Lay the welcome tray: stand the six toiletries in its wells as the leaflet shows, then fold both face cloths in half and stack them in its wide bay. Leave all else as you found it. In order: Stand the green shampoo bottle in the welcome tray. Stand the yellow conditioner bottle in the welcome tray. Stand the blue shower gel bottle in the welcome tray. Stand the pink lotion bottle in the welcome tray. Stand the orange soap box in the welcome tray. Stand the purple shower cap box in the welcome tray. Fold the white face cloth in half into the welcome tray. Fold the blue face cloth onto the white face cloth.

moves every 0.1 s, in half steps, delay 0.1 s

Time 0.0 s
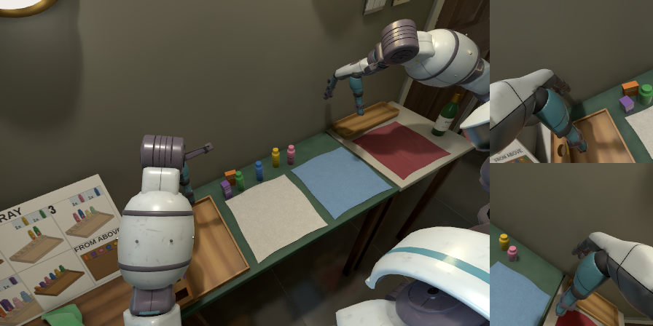C544 R574624444500600500446500584119t521486652i530630654m506630655e693618433 L435641374500600500555500416119t521513652i530370654m506370654e447647256

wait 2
R500502500 L500502500
Re503494497 Le503494497
Re506490496 Le505490493
Re507488494 Le505488491
Re507488494 Le507488492
R500502500e509484493 Le508486490
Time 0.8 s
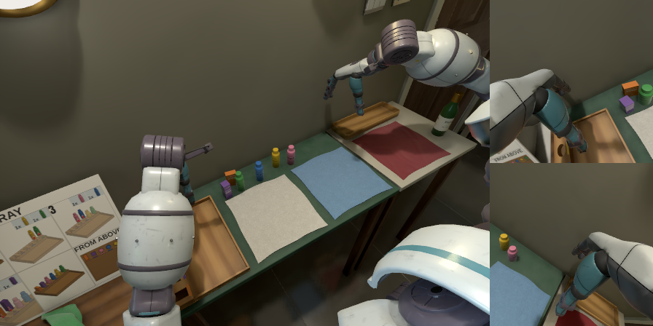C544 R574625444500600500446500584119t521486652i530630654m506630655e693616432 L435641374500600500555500416119t521513652i530370654m506370654e448646255

Re510482491 L500502500e509482488
Re510480491 Le509480486
Re510478489 Le509478486
Re512476490 Le511478487
Re513474488 Le511476487
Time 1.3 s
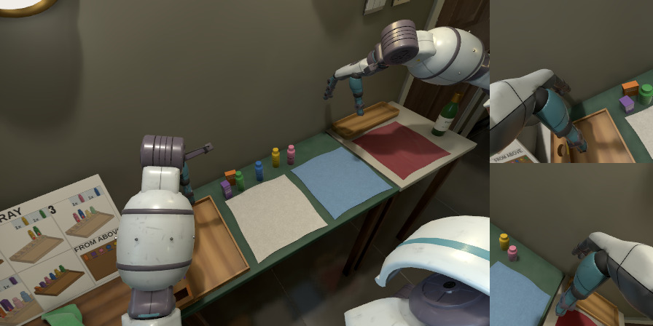C544 R574625444500600500446500584119t521486652i530630654m506630655e696611430 L435641374500600499555500416119t521513652i530370654m506370654e450641252

Re513474488 Le512474485
Re511472487 Le512474485
Re510472489 L500502500e511474487
Re510474489 Le511474487
Re510472489 Le510474489
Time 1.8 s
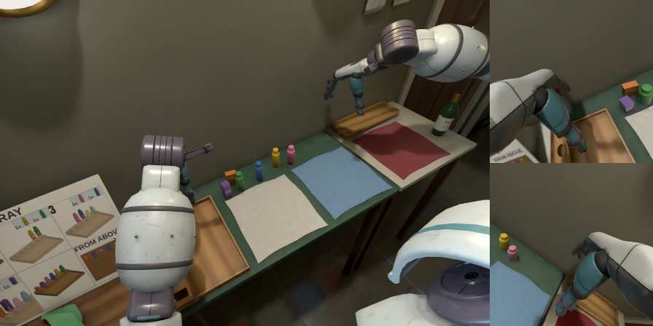C544 R574625444500600500446500584119t521486652i530630654m506630655e699604427 L435641374500600499555500416119t521513652i530370654m506370654e453634248

Re510472489 Le510474489
Re508472490 Le510474489
Re508474490 Le512474490
Re509472488 Le512472490
Re509470488 Le512470490
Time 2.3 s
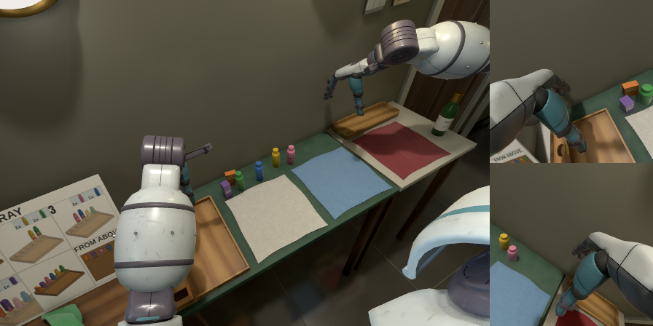C544 R574625444500600500446500584119t521486652i530630654m506630655e701596424 L435642374500600499555500416119t521513652i530370654m506370654e456627245

Re509468488 Le512470490
Re506468489 Le514470492
R499500497e507468488 L502500501e514470492
Re507466488 Le514468492
Re507464488 L500498500e514466492
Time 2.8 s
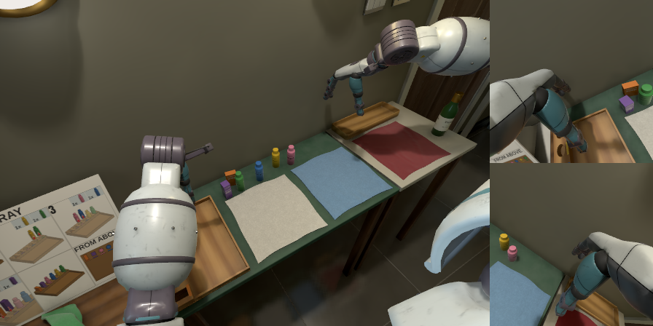C544 R574625444500600500446500584119t521486652i530630654m506630655e702588421 L435642374500600499555500416119t521513652i530370654m506370654e459619243

Re505466487 Le514466492
Re504472489 Le513472494
R500498500e503478491 L500500500e510480497
Re503482492 Le507484498
L499496502
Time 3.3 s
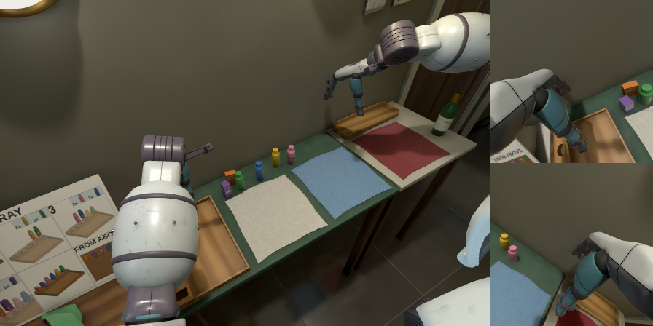C544 R574625444500600500446500584119t521486652i530630654m506630655e703580418 L435642374500600499555499416119t521513652i530370654m506370654e462611241

R500496500e502488494 Le504490499
Re501490496 L500498500
hold
hold
hold
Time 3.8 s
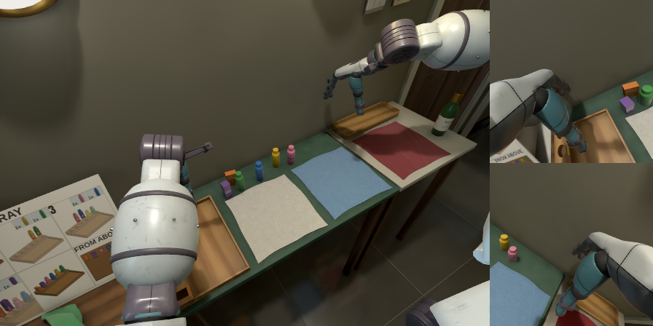C544 R574625444500600500446500584119t521486652i530630654m506630655e704577417 L435641374500600499555500416119t521513652i530370654m506370654e464609241

hold
hold
hold
R502498501 L499498504 B500499501
R504498501500502500500 L499498508500502500500 B500497503
R506500500500504500500 L500498513 B499494506
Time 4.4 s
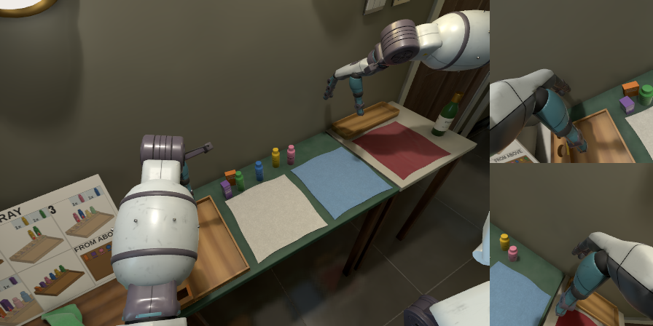C544 R574624444500600501446500584119t521486652i530630654m506630655e704577417 L435641375500600499555500416119t521513652i530370654m506370654e464609241

R509500499500504500500 L499498519500504500500 B498492510
R511500498500504500500 L498498523500506500500 B498490513
R511498498500506500500 L497498525500506500500 B498488514
R511498498500506500500 L498498529502506501500 B498486515
R511500498500506500500 L499500532500506500500 B498485517
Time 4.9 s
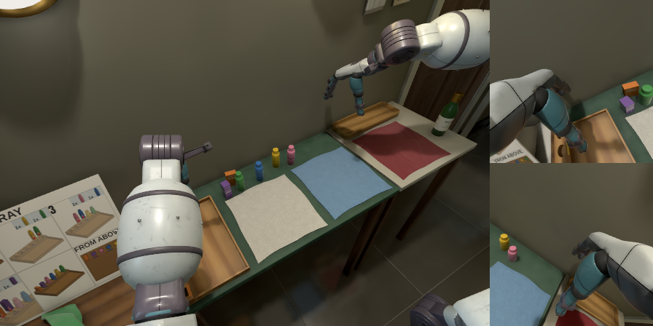C544 R574624444500600501446500584119t521486652i530630654m506630655e704577422 L435641375500600499554499416119t521513652i530370654m506370654e469610242

R513500498500508500500 L497498533500506500500 B498484518
R513500498500508500500 L495498532500506500500 B498485517
R513498498500506500500 L498500529502506501500 B498486516
R510498497500506500500 L497498526502506501500 B498487515
R508498496 L498500523500506500500 B498488514
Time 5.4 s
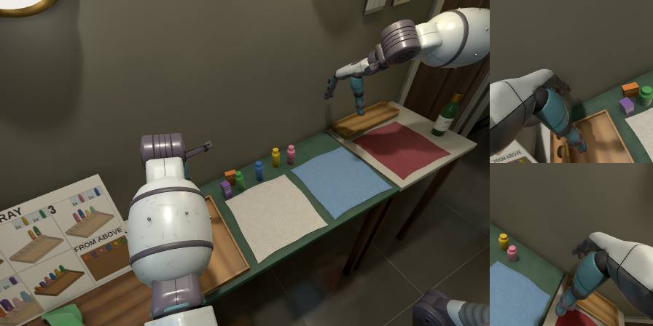C544 R574624444500600501446500584119t521486652i530630654m506630655e704577431 L435641375500600500555500416119t521513652i530370654m506370654e479611245

R507500498500504500500 L498500518500506500500 B498490511
R506500500 L497500514 B499493508
R504500499500502500500 L497500508 B500496505
L497500503
hold
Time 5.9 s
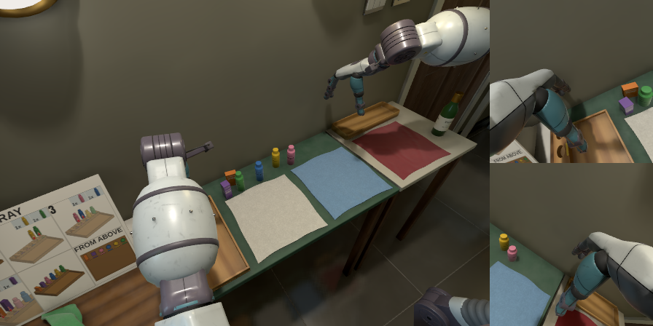C544 R574625444500600501446499584119t521486652i530630654m506630655e704576435 L435641375500600500555500416119t521513652i530370654m506370654e483611246

L500500500
hold
hold
hold
hold
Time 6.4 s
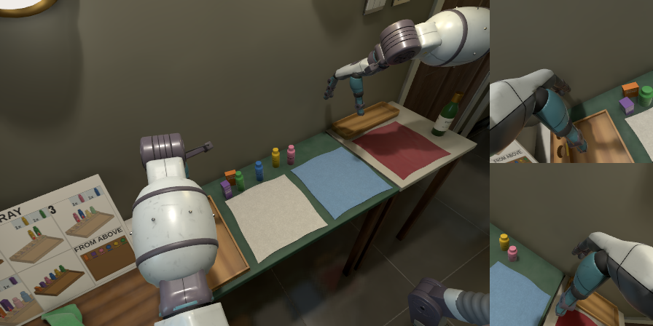C544 R574625444500600501446499584119t521486652i530630654m506630655e704576435 L435641375500600500555500416119t521513652i530370654m506370654e483611246

hold
L509500505499506502500t500497501i500503501m500503500
L519502511501516504500t500494501i500507501m500507500
L532504518500524506500t500490501i500510501m500510500
L541506521500530506500t500489500i500510500m500511500
L545506523500534506500t500489500i500509500m500511500
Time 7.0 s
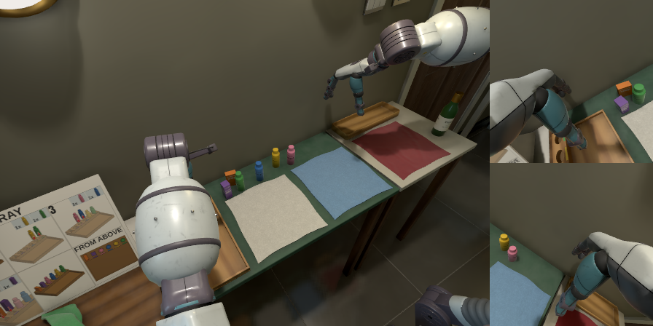C544 R574625444500600501446499584119t521486652i530630654m506630655e704576435 L439642377497600500546501411110t522507653i530378655m506376654e483611247

L545506523501534509500t500490500i500510500m500511500
L545506523501534509500t500489500i500511500m500511500
L545508523500534506500t500489500i500511500m500511500
L544506525500534506500t500494500i500503500m500505500
L546508525500534506500t500493500i500503500m500502500
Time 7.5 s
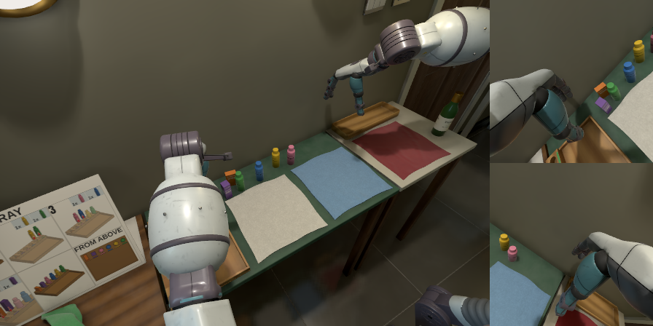C544 R574624444500600501446499584119t521486652i530630654m506630655e703576435 L450643383490599502516503401076t522490653i530394655m506394654e483611248

L544506525502534507500t500501500i500501500m500501500
L545508523502534507500t500498500i500504500m500504500
L545506523499534508500t500498500i500501500m500501500
L545508523499534508500t500487499i500507499m500504499
L545506523500534506500t500499500i500501500m500501500
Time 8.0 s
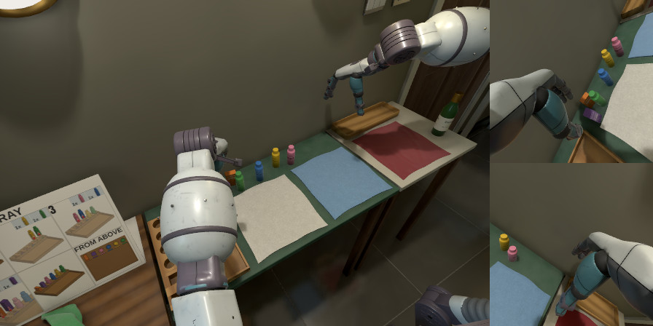C544 R574624444500600501446499584119t521486652i530630654m506630655e703576435 L464645390482598506481503402067t522485653i530398655m506398654e482612253

L545508523500534506500t500498500i500503500m500502500
L543508522500534506500t500505500i500499500
L541508521500532506500t500502500
L534504519500526506500
L523502513501518504500
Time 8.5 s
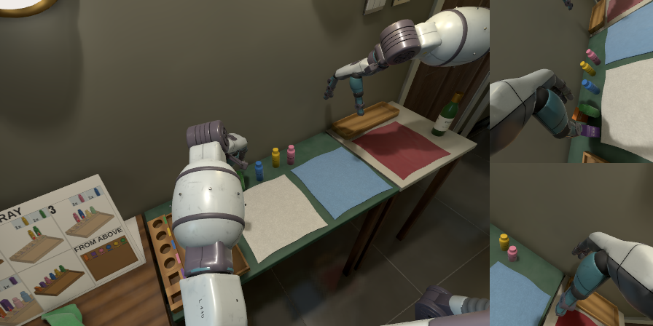C544 R574624444500600501446499584119t521486652i530630654m506630655e703576435 L474647396479597512454501411062t522483653i530401654m506400654e482612258

L513502505499510502500
L504502501
hold
hold
hold
L500520500501500498500t500496500i500503500m500503500
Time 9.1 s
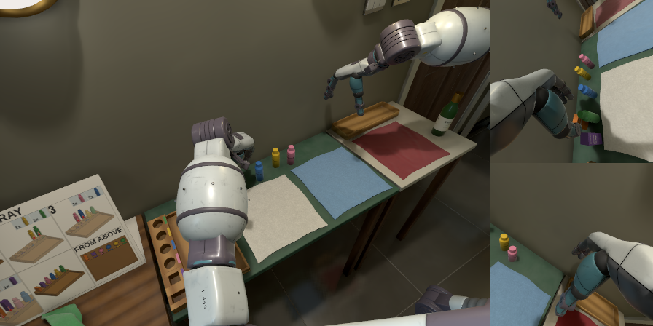C544 R574624444500600501446499584119t521486652i530630654m506630655e704576435 L477648397478597513447499415063t521483653i530401654m506400654e482612260

L503540499t500495500i500505500m500505500
L503556499t500495500
L502558501t500496500i500505500m500505500
L502554501t500496500i500505500m500505500
L502544501i500505500m500505500
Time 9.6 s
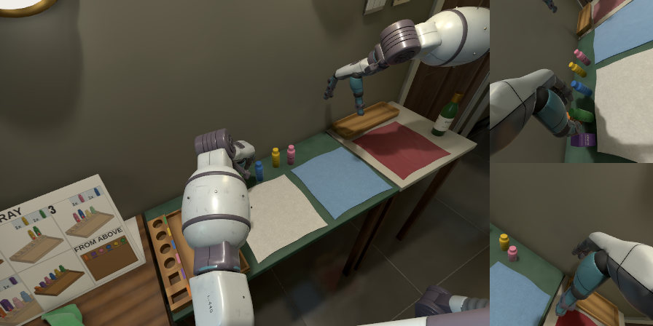C544 R574624444500600501446499584119t521486652i530630654m506630655e704576435 L478660397479597514447500415051t522478653i530406654m506406654e486617259

L500526500t500497500i500504500m500505500
Lt500497500i500504500m500505500
Lt500496500i500504500m500505500
Lt500496500i500504500m500505500
Lt500496500i500504500m500505500
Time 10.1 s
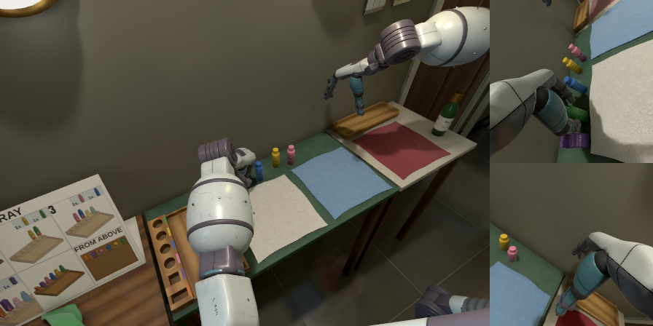C544 R574624444500600501446499584119t521486652i530630654m506630655e704576435 L478664397478597514447500415039t522473653i530413654m506414654e487618259

Lt499496500i500504500m500505500
Lt499496500i500504500m500505500
Lt500496500i500504500m500505500
Lt500496500i500504500m500505500
Lt500495500i500504500m500505500
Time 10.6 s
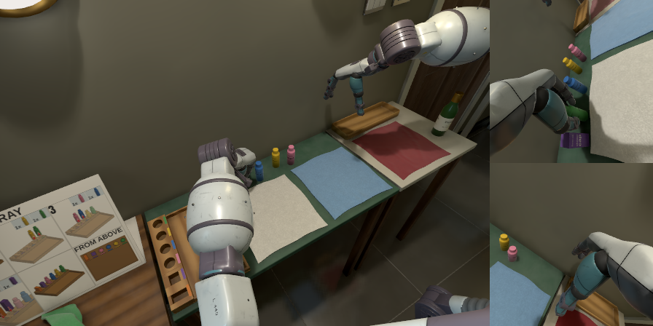C544 R574624444500600501446499584119t521486652i530630654m506630655e704576435 L478664397478597514447500415028t521468653i530419654m506421654e487618259

Lt500501500i500504500m499500500
Lt500501500i500505500m500499500
L500496500t500495499i500501499m500502499
L500478500t501488498i500503499m500504499
L500454500
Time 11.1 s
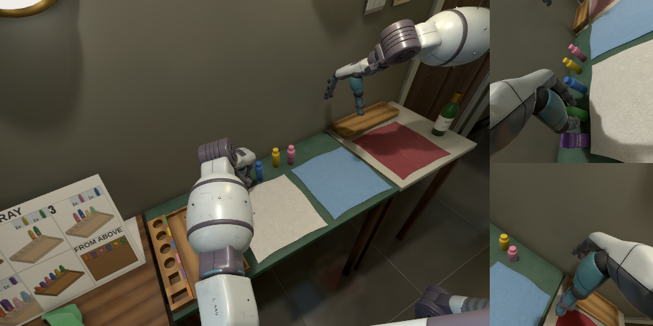C544 R574625444500600501446499584119t521486652i530630654m506630655e704576435 L478664397479597514447500415025t521469654i530423655m506423655e487618259

L500424500t501492498m500503499
L497406497t500492498i500505499
L478406485t500491498i500507498m501504499
L454422475t500489497m501505498
L431456462t500487497i500508497
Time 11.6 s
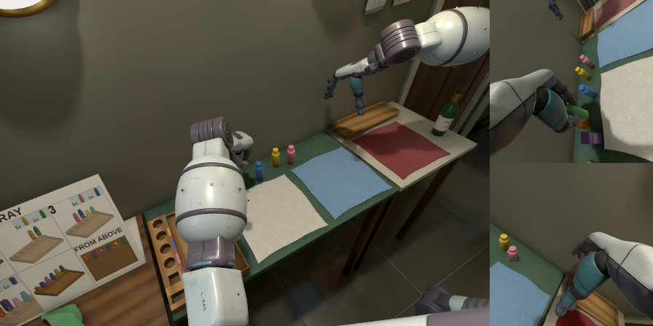C544 R574624444500600501446499584119t521486652i530630654m506630655e704576435 L476644396478597514447500415022t522465653i530422655m506423655e482611259

L415488454t501486496i500508497
L407510447t501488497m500505498
L407514447t500489497i499506498e490478462
L408514449t500491498i499505499m500504499e491478467
L408514449
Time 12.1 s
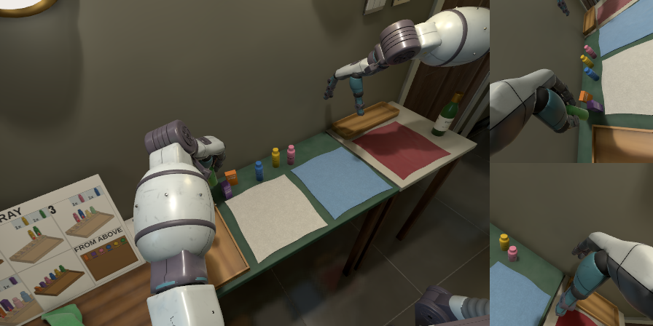C544 R574624444500600501446499584119t521486652i530630654m506630655e704576435 L452641383479597514447500416022t522465653i530422654m506424654e477603249

L410516450
L408514449t500489498i500507498m500505498
L408514449t500488497
L410514450t501487497i500508498
L410516448t501486497m500505498
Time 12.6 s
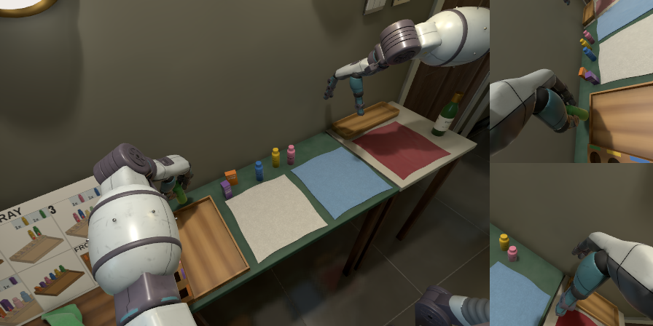C544 R574624444500600501446499584119t521486652i530630654m506630655e704576435 L429644371479597514447501415022t522465653i530422654m506424655e476600246

L413518451
L436524466
L465534481
L486534493
L496526499t500489497i500507498m501505498
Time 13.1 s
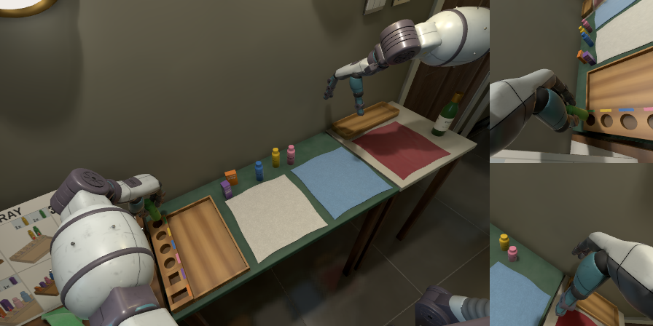C544 R574625444500600501446499584119t521486652i530630654m506630655e704576435 L410652360479597514447501415021t522465653i530422655m505424655e476600248

Lt500490497
Lt500491498i500506498m501504498
hold
L500500500
hold
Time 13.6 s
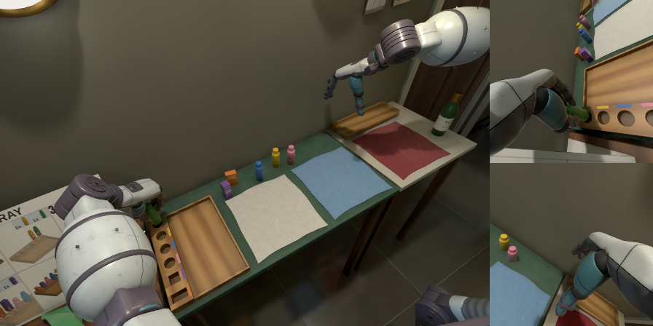C544 R574624444500600501446499584119t521486652i530630654m506630655e704576435 L410654360479597514447500415022t522466653i530423654m506424654e476600248

hold
L500500500
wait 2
L499504497501500503500
L499506496
L499510496
L498512499
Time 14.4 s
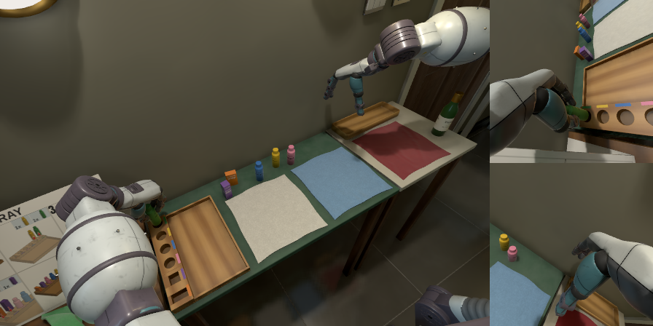C544 R574625444500600501446499584119t521486652i530630654m506630655e704576435 L410655360477596514447500415022t522466653i530423654m506424654e476601248

L500514500
L500516500
L500518500e501502498
L500522500e500502500
L500520500
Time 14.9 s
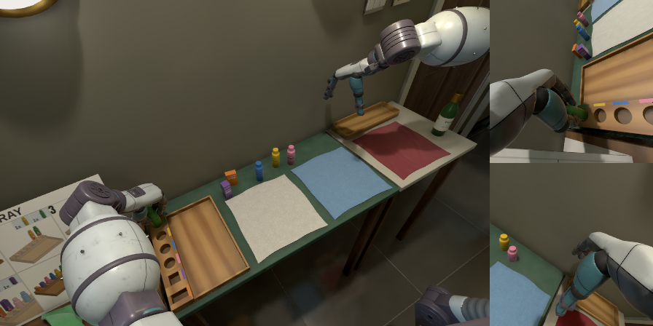C544 R574625444500600501446499584119t521486652i530630654m506630655e704577435 L410659360477596514447500415022t522466653i530423654m506424654e477602248

L500518500
L500510500
hold
hold
hold
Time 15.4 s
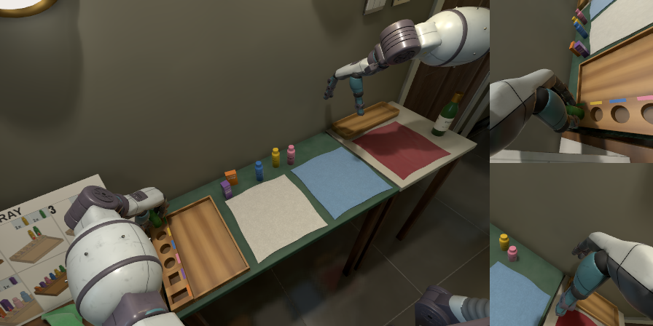C544 R574624444500600501446499584119t521486652i530630654m506630655e704577435 L410662360477596514447500415022t522466653i530423654m506424654e477603248

L500502500t500495499i500502499m500502499
Lt500499500i500501500m500501500
L500502500t500501500i500499500m500499500
hold
Lt500501500i500499500m500498500
L499498502t500501500i500498500
L500476500t500505500i500494500m500495500
L502450501t500507499i500491500m500490500
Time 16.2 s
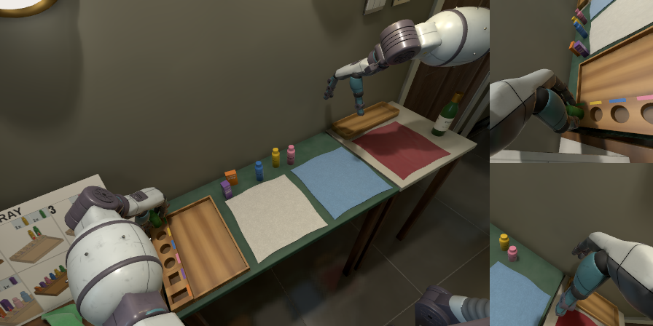C544 R574625444500600501446499584119t521486652i530630654m506630655e704577435 L410662360477596514447500415027t521468654i530420654m506422654e477603248

L509422505t500509499i500489500m500487500
L521414512500500500500t500510500i500489500m500487500
L547428530502498501500t500510500i500488500m500488500
L571454545502496501500m500491500
L586482555499496502500m500495500e504506495
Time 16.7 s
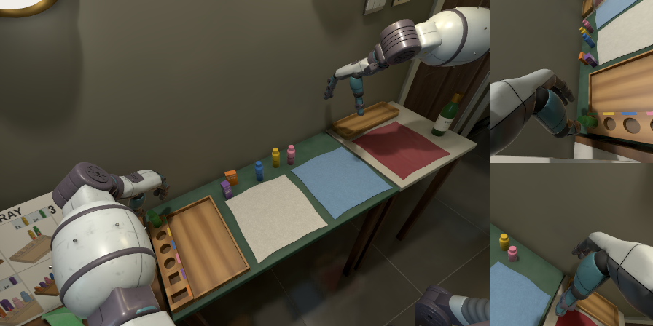C544 R574624444500600501446499584119t521486652i530630654m506630655e703577435 L415644363476596515447500415055t521480653i530406654m506405654e475598245

L589498558499496502500t500501500e506510502
L590506556502496501500
L592508557502496501500
L589506558502496501500
L591506559502496501500
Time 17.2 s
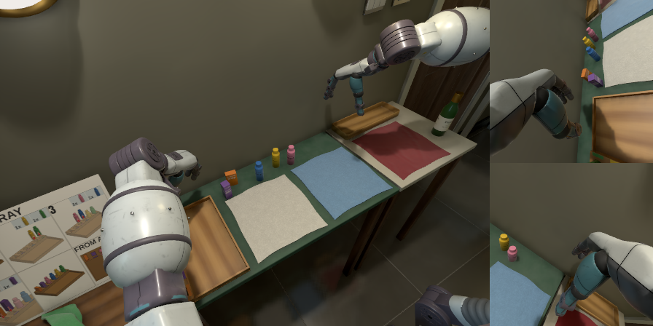C544 R574625444500600501446499584119t521486652i530630654m506630655e703577435 L438643377474596513451499413063t521484653i530401654m506400654e477602246

L591504559502496501500
L591506559502496501500
L589506558502496501500
L591506559504496501500
L591506559503496503500
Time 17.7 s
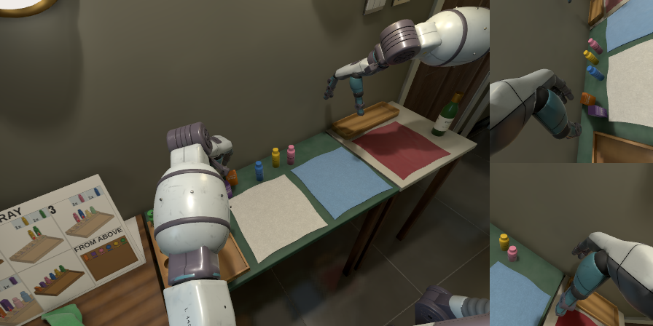C544 R574624444500600501446499584119t521486652i530630654m506630655e703577435 L462645393473595513455499411063t521484653i530401654m506400654e480609255

L589506558501496503500
L591506559501496503500
L591506559502496501500
L592506557502496501500
L589504558501496503500
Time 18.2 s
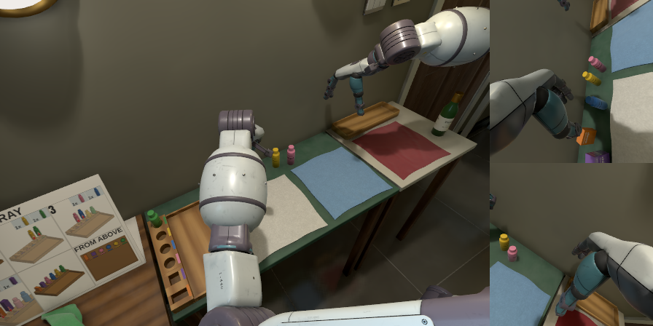C544 R574624444500600501446499584119t521486652i530630654m506630655e703577435 L487647409470595513458500409063t521484653i530401654m506400654e487617269

L590504556501496503500
L584504554
L569504544502498501500
L548502532502498501500
L526502516
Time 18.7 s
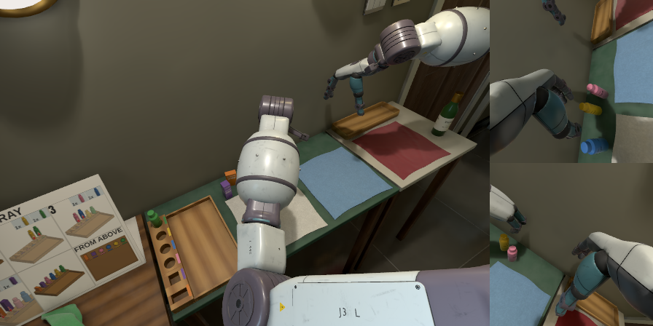C544 R574625444500600501446499584119t521486652i530630654m506630655e703577435 L509648423469594513462500408063t521484653i530401654m506400654e496624285

L509502503500500500500
hold
hold
hold
hold
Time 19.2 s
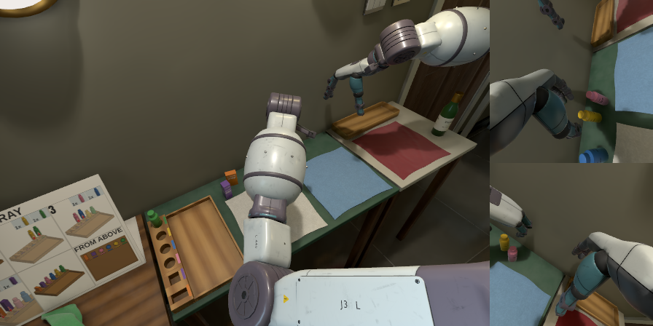C544 R574624444500600501446499584119t521486652i530630654m506630655e703577435 L513648425468594513462500407063t521484653i530401654m506400654e497624288

L498520499t500496500i499503500m500503500
L498540499t500494500i499505500m500505500
L499556497i500505500m500505500
L498556499t500496500i500505500m500505500
L500554500t500496500i500504500m500505500
